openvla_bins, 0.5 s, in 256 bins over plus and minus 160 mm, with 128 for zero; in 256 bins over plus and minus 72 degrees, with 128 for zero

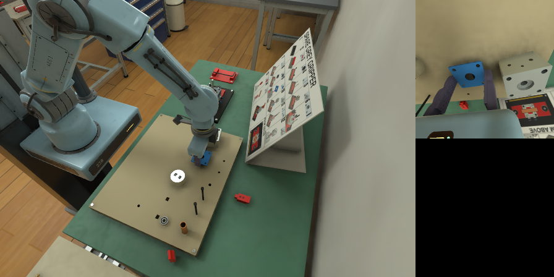R -12 32 727, 2 64 77, 32 -73 60, 53. Base. Camera 602, -2 -64 -77

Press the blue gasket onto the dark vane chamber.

133 59 111 128 129 129 153 128 128 128
